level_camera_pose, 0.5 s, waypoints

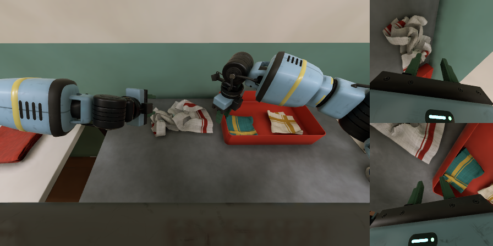R 150 430 368, 0 100 -1, 74 0 67, 41. L -124 379 384, 26 62 74, 8 -77 63, 50. Base. Head 0 52. Camera 563, 0 79 62, 100 0 0
R537607342500600499574500567041 L469595346526562574508423563050 B500500500 E500500

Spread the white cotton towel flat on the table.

R530618347500600499598500518041 L456590341540563567506425566050
